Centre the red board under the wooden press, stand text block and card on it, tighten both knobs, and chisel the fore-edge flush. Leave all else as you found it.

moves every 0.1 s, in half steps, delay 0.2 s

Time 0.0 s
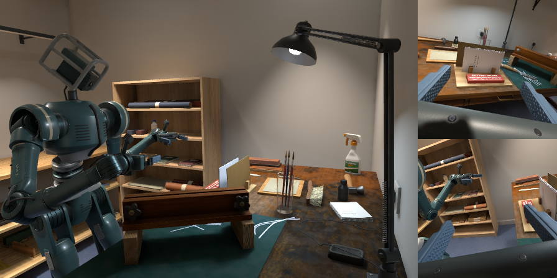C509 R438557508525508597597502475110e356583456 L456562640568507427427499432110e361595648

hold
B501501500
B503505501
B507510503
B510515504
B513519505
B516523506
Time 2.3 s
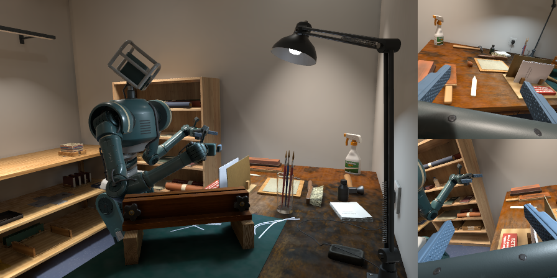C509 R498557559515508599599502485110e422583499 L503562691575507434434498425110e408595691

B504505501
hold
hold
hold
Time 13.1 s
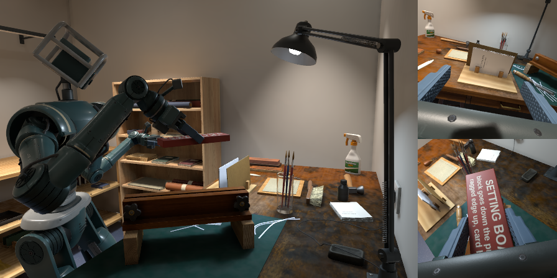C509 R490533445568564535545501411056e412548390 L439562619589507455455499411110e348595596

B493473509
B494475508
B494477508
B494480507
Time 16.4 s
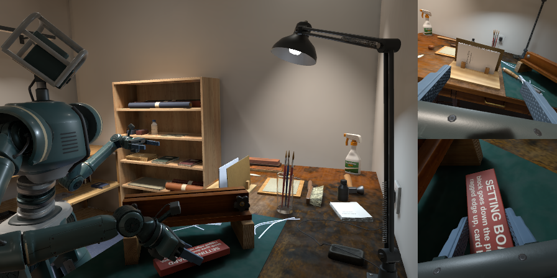C509 R488611426567564537548501413056e386573369 L427562600591507460460499408110e337595571

hold
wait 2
R500496500
hold
hold
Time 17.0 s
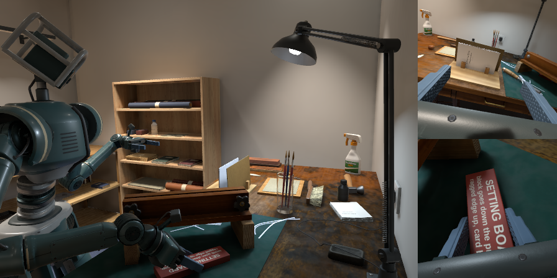C509 R488613426567564537548501413056e386573369 L427562600591507460460499408110e337595571

hold
R502498501500500500524
hold
hold
hold
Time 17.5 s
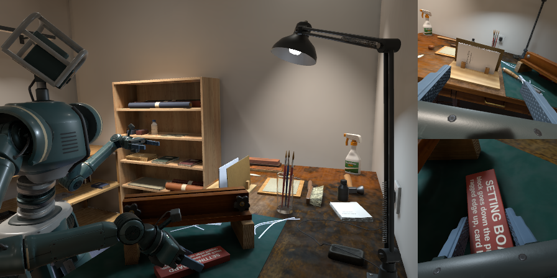C509 R488612426567564537548501413065e386573369 L427562600591507460460499408110e337595571

R498502499
hold
R499486497
R502462492500498500500
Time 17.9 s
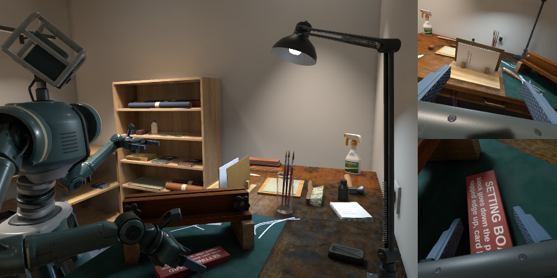C509 R488613426567564537548501413080e386573369 L427562600591507460460499408110e337595571

R503448486500490500500
R503450481501478498500
R505464478501468498500
R505482478503464499500
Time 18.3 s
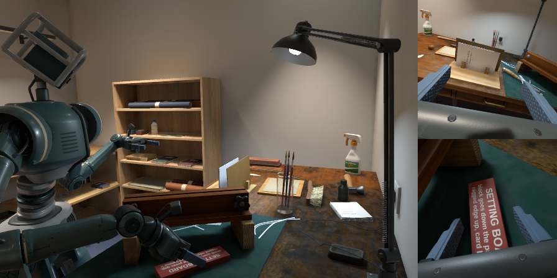C509 R488603423564564543556501417080e387565365 L427562600591507460460499408110e337595571

R503494481503464499500
R501500485501464498500
R503500486502464496500
R504500484504464497500
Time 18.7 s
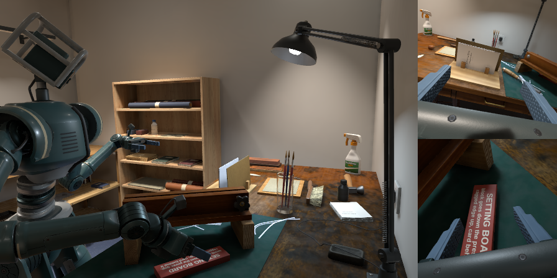C509 R489601418550563559576501435080e390563364 L427562600591507460460499408110e337595571

R502502483503464499500
R499502484501464498500
R499504484501464498500
R500502482503464499500
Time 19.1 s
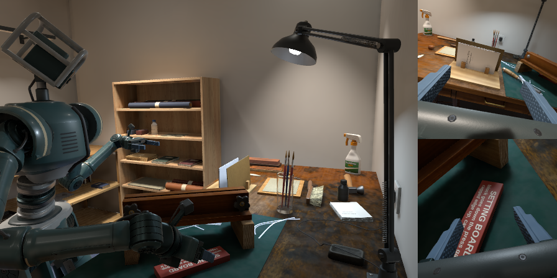C509 R490601415535561571589502455080e397565368 L427562600591507460460499408110e337595571

R501502480503464499500
R501504480501464498500
R499504479501464498500
R499502479501464498500
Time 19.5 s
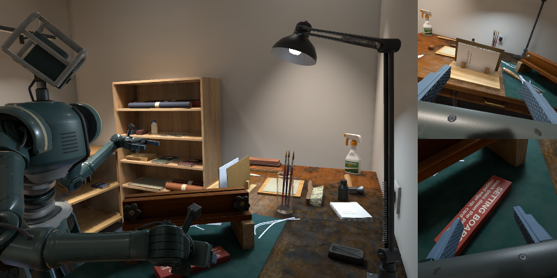C509 R490601411515559579598501481080e409565375 L427562600591507460460499408110e337595571

R499502479501466498500
R500504482501468498500
R500502487500476500500
hold
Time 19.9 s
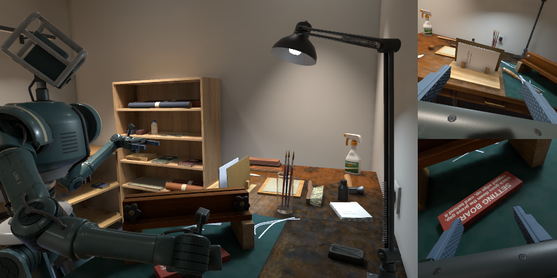C509 R490602406494557582600500508080e424559384 L427562600591507460460499408110e337595571

hold
hold
hold
R500502500
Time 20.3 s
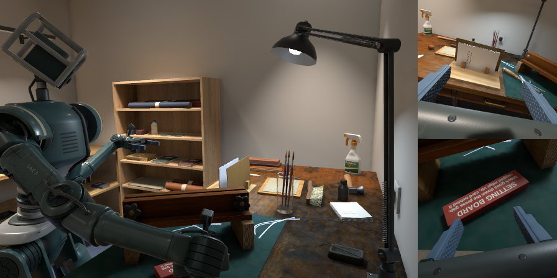C509 R490602405487557581599500515080e428556387 L427562600591507460460499408110e337595571

hold
R501502498
R500502500
hold
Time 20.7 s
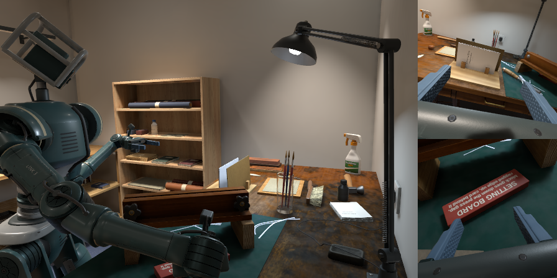C509 R490602405488557581599500515080e428556387 L427562600591507460460499408110e337595571

hold
R504522509
R507544522
R505552539
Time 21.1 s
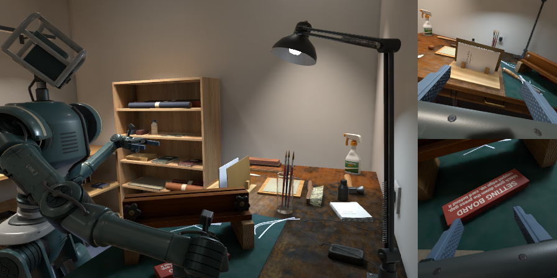C509 R490604406488557581599500515080e428556388 L427562600591507460460499408110e337595571

R503548551
R498530557
R494510560
R490502560
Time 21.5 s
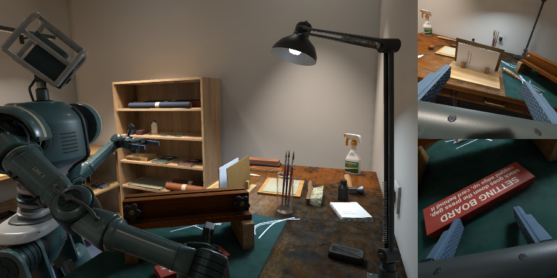C509 R490613416487557581599500515080e428562392 L427562600591507460460499408110e337595571

R490502563
R491502561
R491502561
R489502562
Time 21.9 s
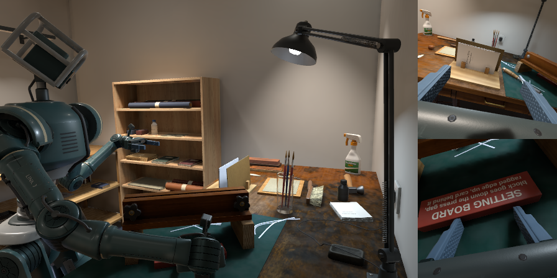C509 R488613431487558581599500515080e421568389 L427562600591507460460499408110e337595571

R489502562
R490502563
R491500561
R491500552
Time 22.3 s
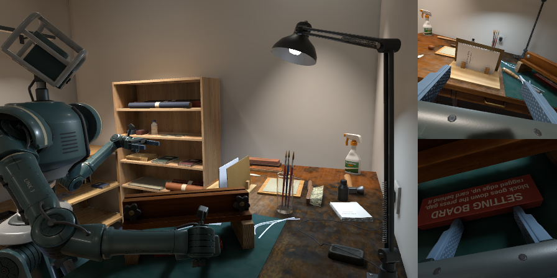C509 R486613445487558581599500515080e419572390 L427562600591507460460499408110e337595571

R493500539
R498500521
R501500507
hold
